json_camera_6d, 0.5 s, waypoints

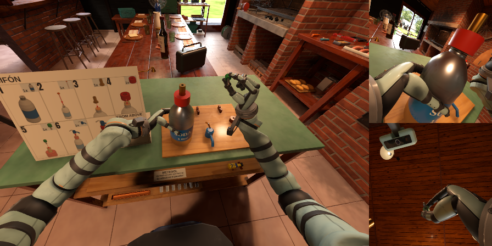R 119 -118 323, -78 -60 -16, 37 -24 -90, 4, tips 14 27 104, 14 49 105, 5 38 53. L -21 -6 457, 94 26 22, -6 76 -65, 81, tips 12 11 103, 17 -89 104, 3 -89 105. Base. Camera 465, 4 -65 -76
{"right": {"position": [0.119, -0.118, 0.323], "rotation": [-0.496, 0.763, -0.414, 0.372, -0.245, -0.896], "gripper": 0.004, "thumb": [0.014, 0.027, 0.104], "index": [0.014, 0.049, 0.105], "middle": [0.005, 0.038, 0.053]}, "left": {"position": [-0.021, -0.006, 0.457], "rotation": [0.338, -0.594, -0.730, -0.057, 0.761, -0.646], "gripper": 0.081, "thumb": [0.012, 0.011, 0.103], "index": [0.017, -0.089, 0.104], "middle": [0.003, -0.089, 0.105]}, "base": [0.000, 0.000, 0.000]}

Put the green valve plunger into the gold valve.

{"right": {"position": [0.073, -0.135, 0.305], "rotation": [-0.503, 0.858, -0.106, 0.359, 0.095, -0.929], "gripper": 0.000, "thumb": [0.015, 0.038, 0.101], "index": [0.015, 0.038, 0.102], "middle": [0.005, 0.037, 0.053]}, "left": {"position": [-0.021, -0.006, 0.457], "rotation": [0.338, -0.596, -0.729, -0.057, 0.760, -0.648], "gripper": 0.072, "thumb": [0.013, 0.000, 0.106], "index": [0.017, -0.080, 0.107], "middle": [0.003, -0.084, 0.106]}, "base": [0.000, 0.000, 0.000]}
